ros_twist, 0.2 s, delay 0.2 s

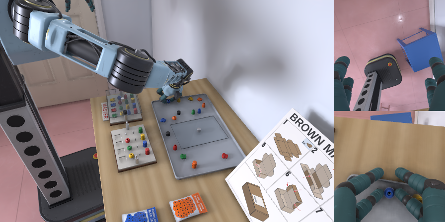R 478 -178 29, 2 50 -86, 100 -3 0, 16, tips 19 -16 131, 19 16 131, -19 17 131, -19 -17 131. L 277 478 247, 0 0 -100, 93 -38 0, 112, tips 19 66 131, 19 -66 131, -19 -66 131, -19 66 131. Base. Camera 99 -921 660, 34 68 -65, 90 -45 1

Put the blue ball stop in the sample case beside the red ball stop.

right_twist: {linear: {x: 0.000, y: 0.000, z: 0.000}, angular: {x: 0.00, y: 0.00, z: 0.00}}
right_gripper: {position: 0.000}
right_thumb: {thumb_x: 0.000, thumb_y: 0.015, thumb_z: 0.000}
right_index: {index_x: 0.000, index_y: -0.015, index_z: 0.000}
right_middle: {middle_x: 0.000, middle_y: 0.015, middle_z: 0.001}
right_ring: {ring_x: 0.000, ring_y: -0.017, ring_z: -0.004}
left_twist: {linear: {x: 0.000, y: 0.000, z: 0.000}, angular: {x: 0.00, y: 0.00, z: 0.00}}
left_gripper: {position: 0.112}
left_thumb: {thumb_x: 0.000, thumb_y: 0.000, thumb_z: 0.000}
left_index: {index_x: 0.000, index_y: 0.000, index_z: 0.000}
left_middle: {middle_x: 0.000, middle_y: 0.000, middle_z: 0.000}
left_ring: {ring_x: 0.000, ring_y: 0.000, ring_z: 0.000}
cmd_vel: {linear: {x: 0.000, y: 0.000}, angular: {z: 0.00}}
